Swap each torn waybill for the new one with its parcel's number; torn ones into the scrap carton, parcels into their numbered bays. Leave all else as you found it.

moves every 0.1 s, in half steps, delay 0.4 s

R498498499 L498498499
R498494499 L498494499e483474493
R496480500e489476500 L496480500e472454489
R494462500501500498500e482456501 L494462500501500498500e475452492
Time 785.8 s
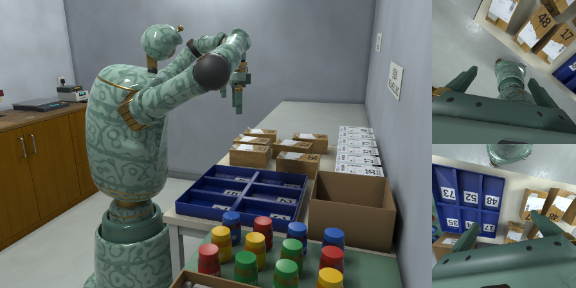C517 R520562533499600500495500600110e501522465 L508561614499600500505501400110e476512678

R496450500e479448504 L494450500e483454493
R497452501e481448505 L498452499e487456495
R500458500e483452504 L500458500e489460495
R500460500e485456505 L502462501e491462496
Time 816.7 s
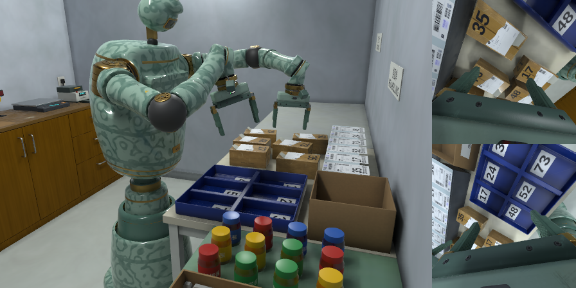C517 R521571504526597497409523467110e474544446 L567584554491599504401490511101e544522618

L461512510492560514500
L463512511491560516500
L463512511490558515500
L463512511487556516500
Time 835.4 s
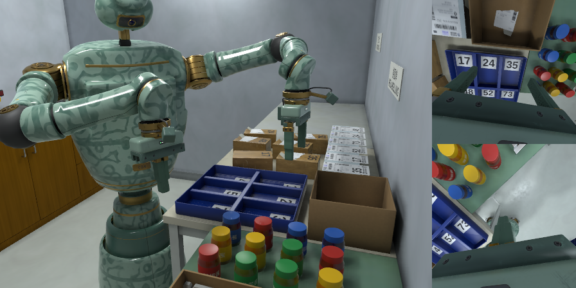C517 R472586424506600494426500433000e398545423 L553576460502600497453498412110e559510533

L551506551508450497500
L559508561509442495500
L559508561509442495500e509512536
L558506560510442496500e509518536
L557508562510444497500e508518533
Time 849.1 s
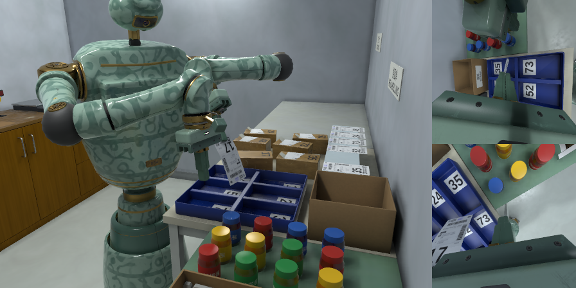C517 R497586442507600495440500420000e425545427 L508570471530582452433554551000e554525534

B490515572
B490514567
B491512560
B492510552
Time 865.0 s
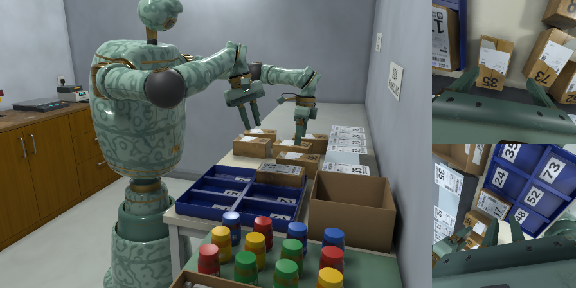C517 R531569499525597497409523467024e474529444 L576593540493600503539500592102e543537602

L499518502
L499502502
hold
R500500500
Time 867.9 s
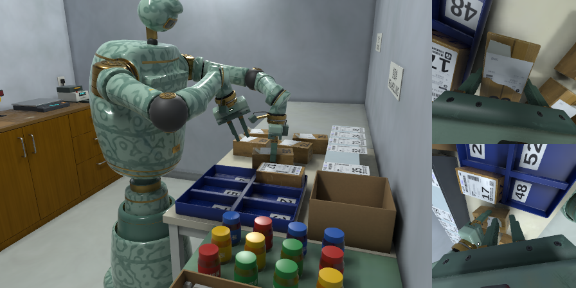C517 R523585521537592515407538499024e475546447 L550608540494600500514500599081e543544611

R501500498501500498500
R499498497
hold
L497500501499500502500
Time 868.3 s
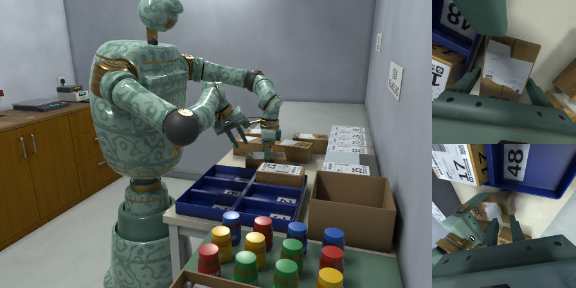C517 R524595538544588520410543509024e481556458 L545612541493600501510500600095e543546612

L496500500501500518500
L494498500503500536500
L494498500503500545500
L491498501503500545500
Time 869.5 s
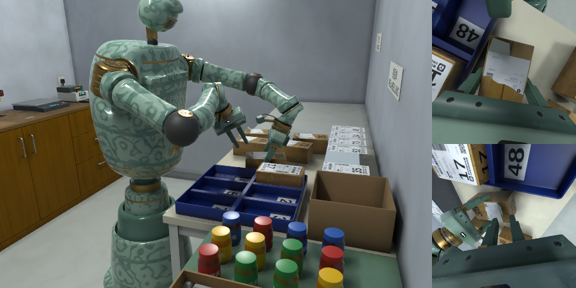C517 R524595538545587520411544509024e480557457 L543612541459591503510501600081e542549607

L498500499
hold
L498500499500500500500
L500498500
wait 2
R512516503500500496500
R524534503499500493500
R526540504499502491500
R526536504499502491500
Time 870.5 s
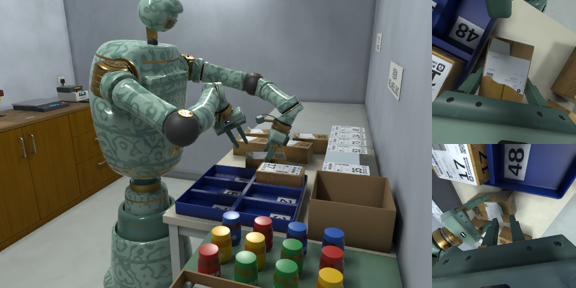C517 R525595538545587520411544509024e480557457 L543612541460591504510500600081e542549606

R525522502
R522508498
R517500496
R517498496499500497493
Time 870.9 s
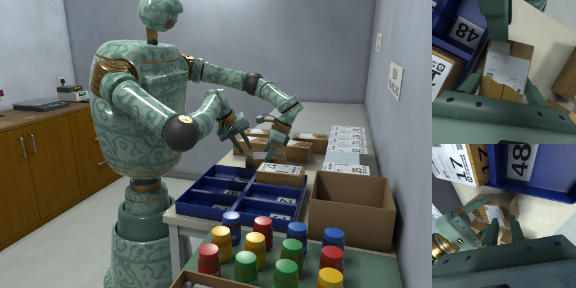C517 R529601538548585519412548509024e479562459 L543612541460591504510500600081e542549606

R519488497
R519480497500502496474
R502488501
R491496501
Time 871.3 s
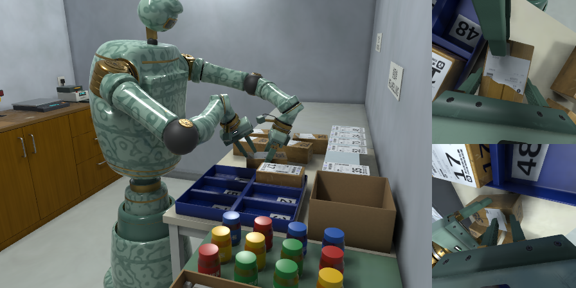C517 R532604538549585519413548509026e479563460 L544612541460592503509500600081e542548607

R491498501
R495498502499500497500
R498496506487500501500 L499504502
R497494507472500504500
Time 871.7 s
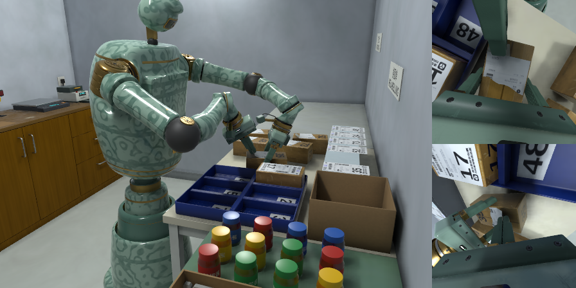C517 R534602538549585519413549509000e480562460 L544611541459591503510501600081e542548606

R498494510466500504500 L501506503
R498494510465500501500
R498494510467498502500
R498492510466498504500 L500504500
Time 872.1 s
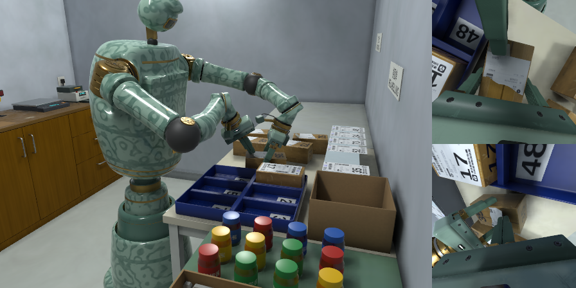C517 R534602538550585515413549507000e482561462 L543611541460591504510501599081e542548606

R497492512466498504500
R499492513466498504500
R497494512467498502500
R497494512467498502500e519474564
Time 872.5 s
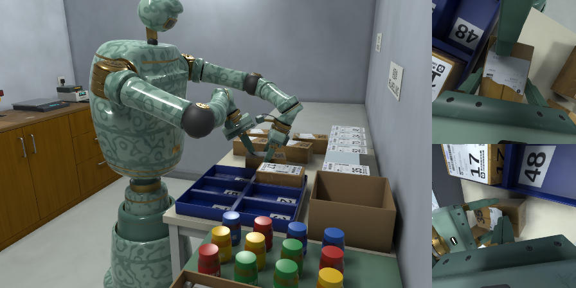C517 R534602539548588491412547494000e491554473 L543611541459591504511501599081e542549607

R497494512466498504500e516476567
R498492514469496502500
R499484513480498501500
R500476511
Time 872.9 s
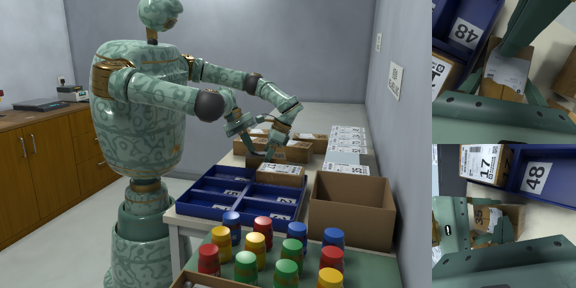C517 R534602541545584468411541483000e498547487 L543611541459591504511501599081e542549607

R500474511
R499476508502498501500
R500484506
R501490503
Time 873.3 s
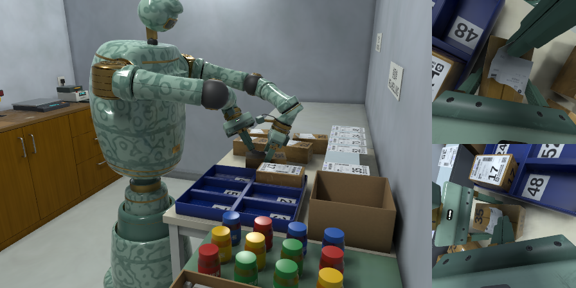C517 R534600543543575451410535474000e501541500 L543612541460591504510500599081e542549606

hold
hold
hold
hold
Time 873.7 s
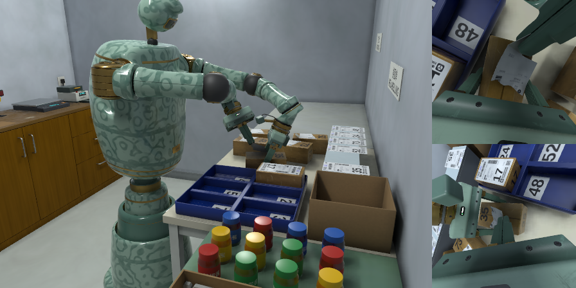C517 R534596545544576451410534473000e501537501 L543612541460591504510500600081e542549606

L500502500500500500517
hold
hold
hold
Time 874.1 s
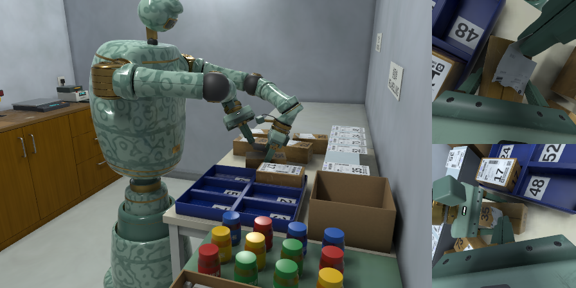C517 R534595545544576451410534473000e501537501 L543612541460591504510500600081e542549606

hold
L498498499
R497496497504500500500 L500492500
R491482485525498493500 L512464498501500498500
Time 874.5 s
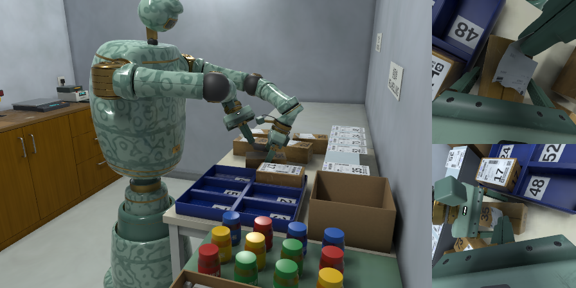C517 R534595545544576451410534473000e501537501 L543612541460591504510500600098e542549606

R485464468546496487500e481522382 L524434499500498496500
R492458441550498484500e464534356 L530418501502490494500
R503462417541502484500e447536360 L530420510505480493500e509438515
R517470405526508489500e442528382 L529438525510462491500
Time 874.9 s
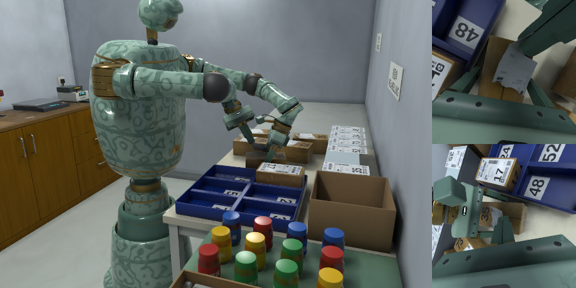C517 R534595544544576452410535474000e501537500 L543612541460591504510500600098e542549606

R525476400514512493500 L524458538513444488503
R531482398507514492500 L521472545515436489500
R531484398506514491500 L519478544515434489500
R529482397507514492500 L517480544515434489500
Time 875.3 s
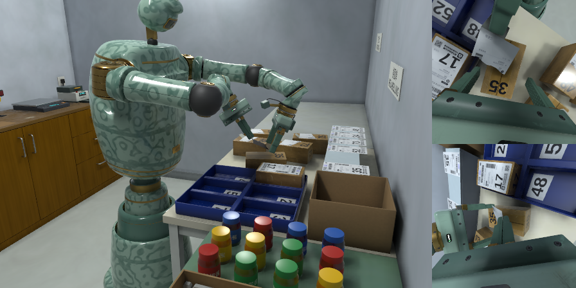C517 R533587532553582480415551487000e494542472 L550596542463593502502498600098e544538608

R529482397507514492500 L517480544515434489500
R529482397507514492500 L517482544515434489500
R529482397507514492500 L519482544515434491503
R528482399507512492500 L519482544514434493500e490460530
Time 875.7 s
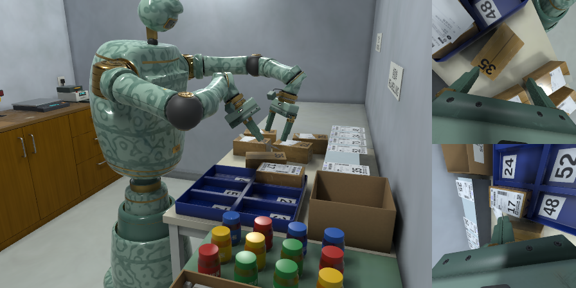C517 R539583510556581481418557500000e481545453 L555589551472596498457489589101e545529619

R530484400506512491500 L519484544514434493500
R534488401506512491500 L517484544511434494500
R540494406505512493500 L518486542509432495500
R550504419503510493500 L520488541509432495500
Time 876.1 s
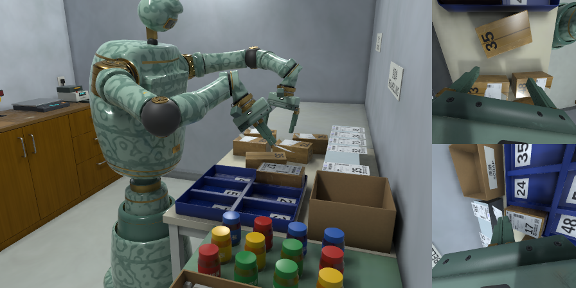C517 R546579487558579480421560512000e469546442 L559585560482598497418486555104e543522629

R559516433501506492500 L520488541509432495503
R567528447501504492500 L518488540508432497500
R570534460499502493500 L518490540506432496500
R569538468499500493500 L521492539504432495500
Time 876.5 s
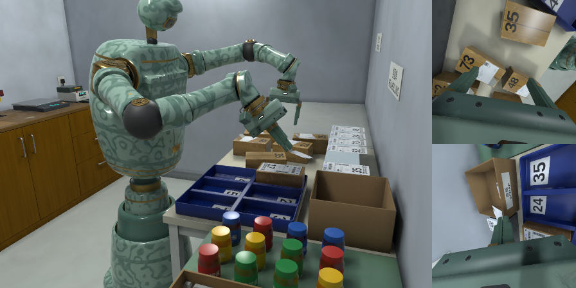C517 R554577465560577479426564522000e461545437 L563582570488599498401488506104e540515636

R565538472499500493500 L521490539502432496500e487482521
R540522486 L520490536502432496500
R513506499 L520492536502432496500e488496525
L519492538502432496500e489504526
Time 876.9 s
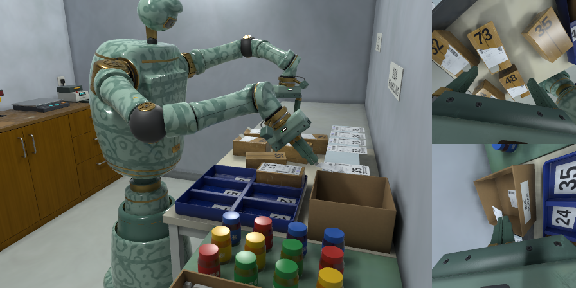C517 R568583452563574477430567525000e465549440 L567580578492600498411492455107e538510642

R498498504498500499540 L521492539502432496500e491504522
L522492537502432496500e490508524
L520494536502434496503e490510524
L518494535502436496500e491500516
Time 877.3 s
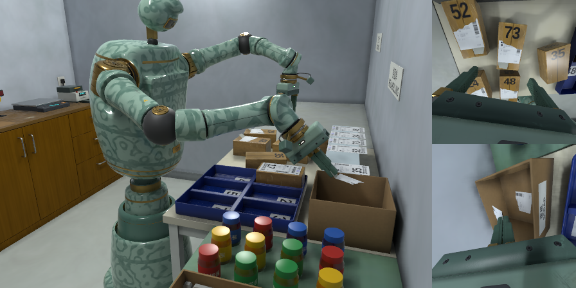C517 R577588448565572477432569524000e470551445 L572578586496600497445496416107e535508647

L515494532500442496500e491500516
R499500502 L511496522501462498500e495508513
L504498510501482498500e500510506
L501500503
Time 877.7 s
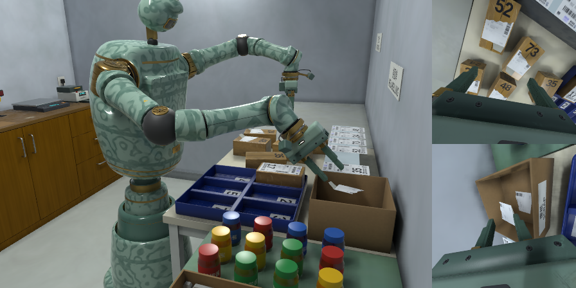C517 R577588448565572476432569524040e470552445 L577577594501600498494498400110e533509652

L500498500
hold
hold
R462478508496490509500
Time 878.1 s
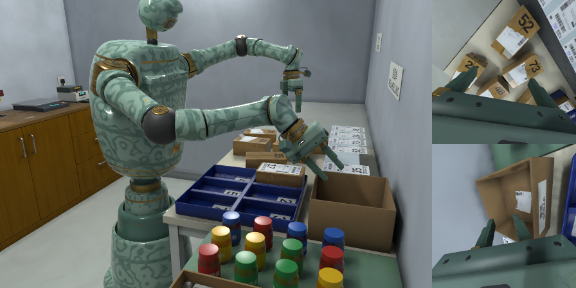C517 R577588449565572476432569524040e470551445 L580576599503600499524498403110e532510655

R425458519491480518497
R419456534485470522500
R436472552483458526495
R459488563483452526500
R475498567486448524494
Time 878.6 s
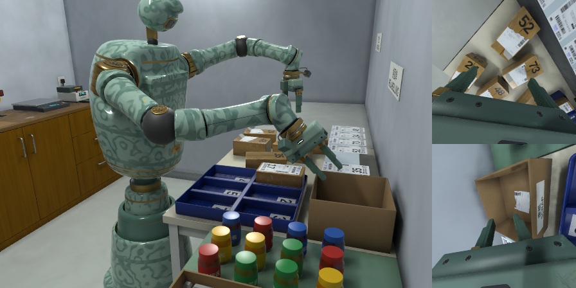C517 R574587449564574477430568521040e468550443 L580576599503600499525498403110e532511655

R484502571486446524500
R488506571485446522495
R492508572485448522500
R493510571485448520495
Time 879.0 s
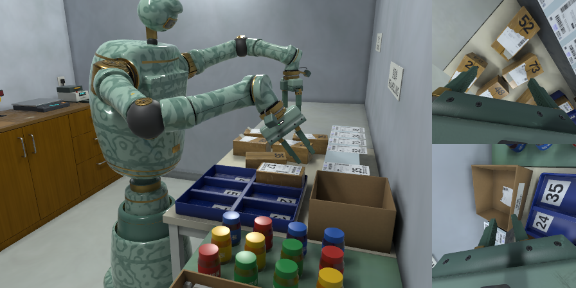C517 R560580460556581485417556492032e463545438 L580576599504600499525498403110e532510655

R492510568485448520500
R491510570487448523495
R492508568487448521500
R492508568485448520497
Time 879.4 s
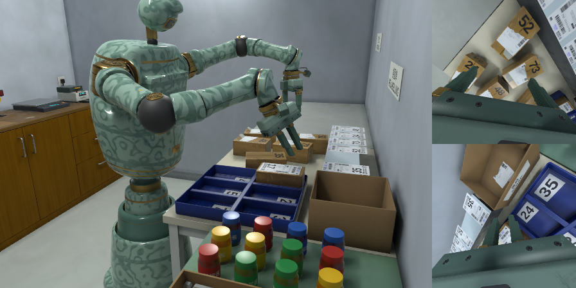C517 R558582475545589497421538453021e470543442 L580576599504600499524498403110e532510655

R492508568485448520500
R491506565485448520494
R492506562487450521500
R493506555489456517500
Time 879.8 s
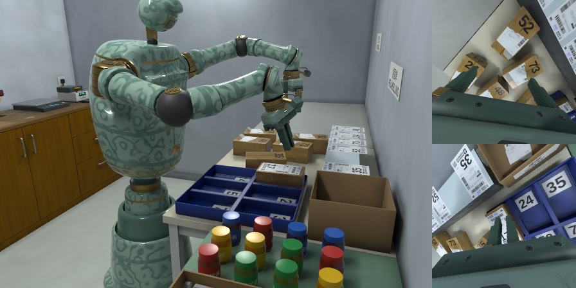C517 R556584490530595503442520421011e479541450 L580576599504600499524498403110e532510655

R494504536492472510500
R495502517496486505500
hold
R499498502
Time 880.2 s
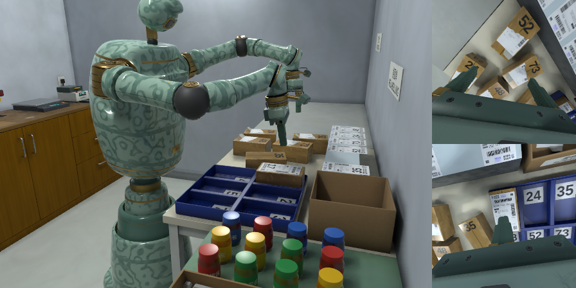C517 R555586505514599501476504403000e489539462 L580576599504600499524498403110e532510655

hold
R499498502500500500500
hold
B501498494
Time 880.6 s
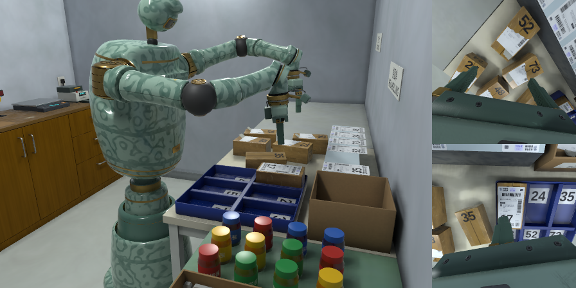C517 R554586510509600499490499401000e492539467 L580576599504600499524498403110e532510655

B503494484
B505490472
B508486461
B509482451
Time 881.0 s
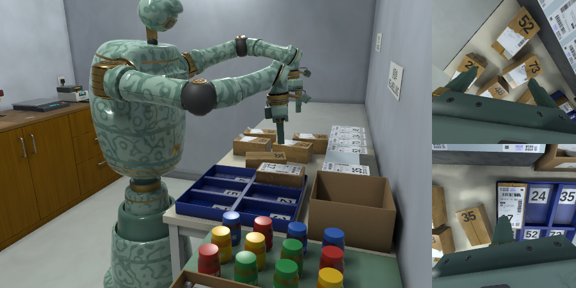C517 R554586510508600499490499401000e492538467 L580576599504600499524498403110e532510655

R499500497 B510479442
B511476435
B513474429
B513473426
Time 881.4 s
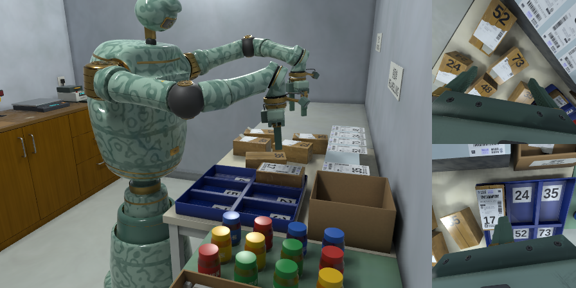C517 R548586492508600498480499402000e484538457 L583576579503600498515498401110e539511642

B513472423
B513472423
B513472424
B513473428
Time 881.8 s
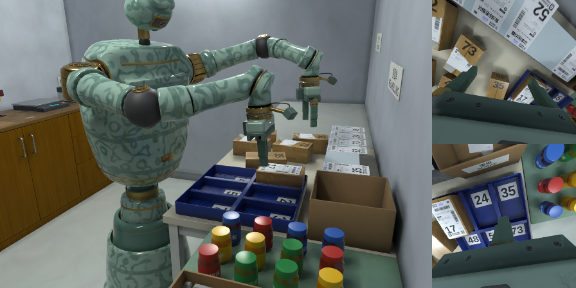C517 R531586457508600496460499408000e462539437 L583576534503600498494498400110e552510607

B512476433
B511478440
B510481447
B508485457
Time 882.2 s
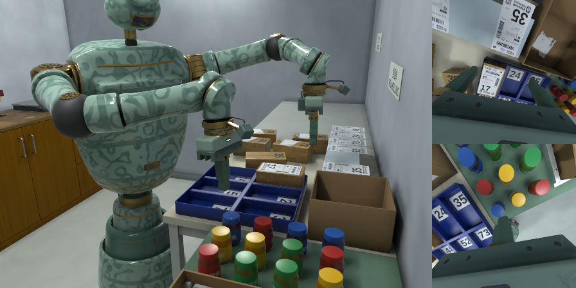C517 R503586422507600495440500420000e431539419 L571576485502600497471498404110e558510563

B506488467
B504492479
B502497491
hold
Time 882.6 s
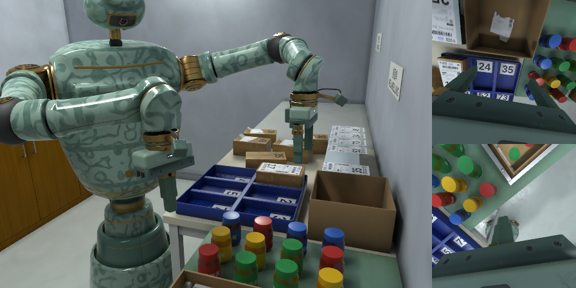C517 R477586400506600494427500432000e404539409 L555576450502600497455498411110e556510528

hold
hold
hold
hold
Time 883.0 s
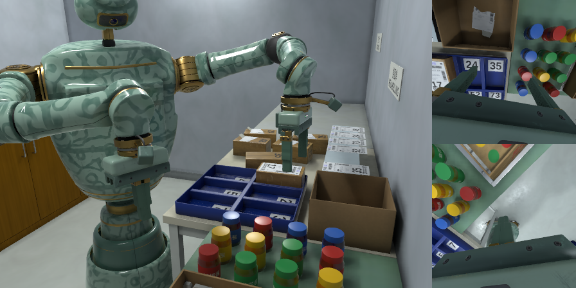C517 R468586395505600493423500436000e393539407 L549576441502600497450498413110e553510514

hold
L526502526503474497500
L551504551508446497500
L561506562510436497500e510512534
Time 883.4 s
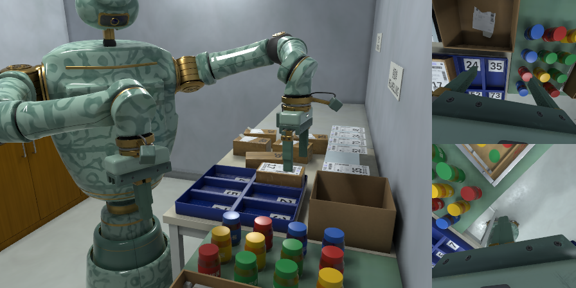C517 R468586395505600493423500436000e394539407 L549576441502600497450498413110e553510515

L561506562510436496500e511524531
L560508559510438496500e509520532
L558506558510438496500e505512524
L558506560510438496500e505514524
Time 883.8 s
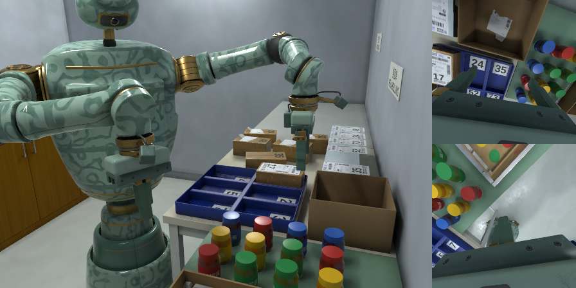C517 R468586395505600493423500436000e394539407 L557577448504600501474502403110e554510518

L558506560510438496500e504514521
L558506558510438496500
L558506560511436494500
L556506559511436494500
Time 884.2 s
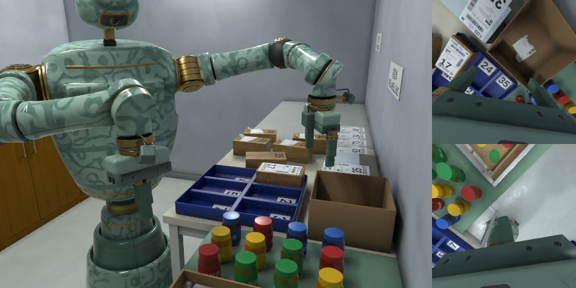C517 R468586395505600493423500436000e394539407 L570578461504599511522510403110e556514525

L557506557509438495500e503510508
L561514553509442495500e503514497
L561524546509446495500e500514483
L556540523506466496500e500520463
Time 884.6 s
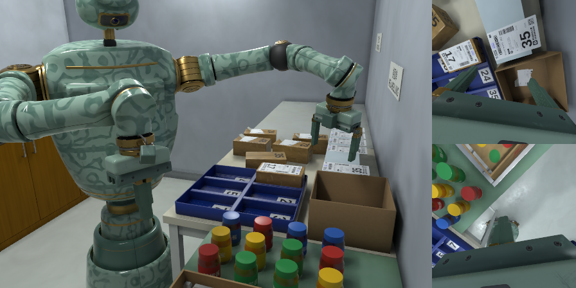C517 R468586395505600493423500436000e394539407 L583580473500598520565515426110e556516529

L545550501503486497500e498530452
L524538495e500530468
L508518497e502520490
hold
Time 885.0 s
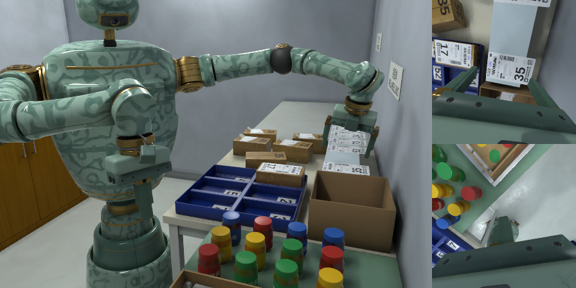C517 R468586395505600493423499436000e394539407 L597584484493597524591517461110e557519528

hold
hold
L498500499
hold
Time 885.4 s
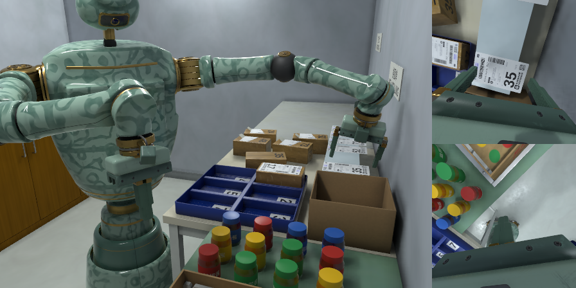C517 R468586395505600493423500436000e394539407 L601591483492596525592517464110e557525522

hold
L498506499501500503500
L496512498502500505500
L496516498502500505500
L497516501502500505500
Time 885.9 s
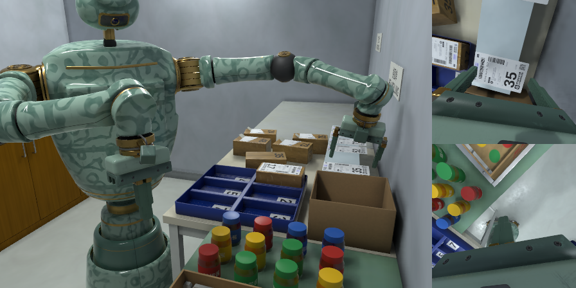C517 R468586395505600493423500436000e394539407 L601592483493597525592516464110e557525522

L497516503502500505500
L495518502501500507500
L492520503501500507500
L490518503502500505500
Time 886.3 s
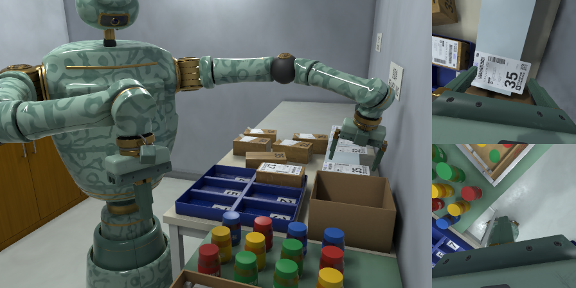C517 R468586395505600493423500436000e394539407 L601594483490596526591519464110e556526519

L494510504
L497500503
L499488502
L499478502
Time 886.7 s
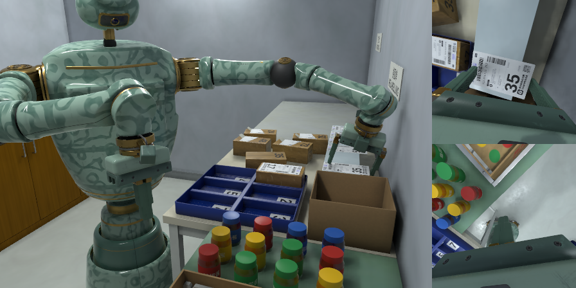C517 R468586395505600493423500436000e394539407 L600598483485595528590525464110e556529516

L497474501
L495474502
L493474501
L492476503
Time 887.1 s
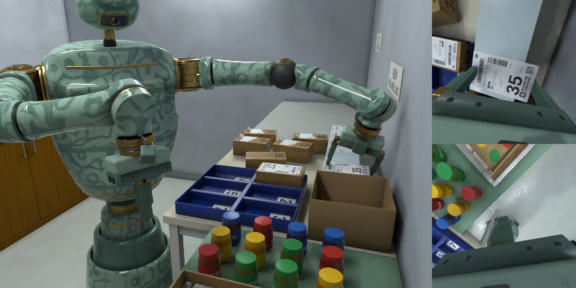C517 R468586395505600493423500436000e394539407 L599599484484595529590526464110e556530516

L487478506
L482480508499500497500
L479484509497500492500
L477488508496500490500
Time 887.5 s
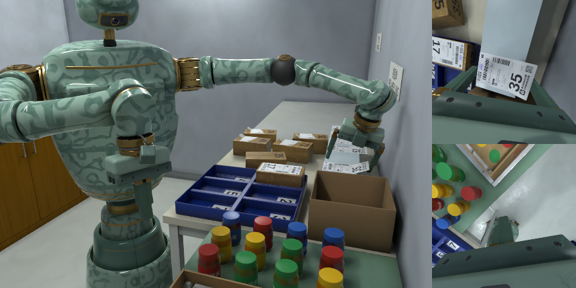C517 R468586395505600493423500436000e394539407 L598593484485595528590525464110e556527518

L479494509496500490500
L484498508497500492489
L499500502498500495500
L513502494499500497472
